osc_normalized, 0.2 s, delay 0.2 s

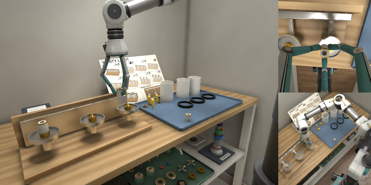R 541 -67 171, 0 -1 -100, -60 -80 1, 22, tips 0 -18 199, 14 9 199, -16 9 199. Base. Camera 36 349 369, 66 -69 -30, -73 -68 -3

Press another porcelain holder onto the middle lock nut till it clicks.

[0.006, 0.234, -0.022, -0.001, 0.004, 0.011, 0.91, 0.000, 0.000, 0.000, 0.000, 0.000, 0.000, 0.000, 0.000, 0.000, 0.000, 0.000, 0.000]
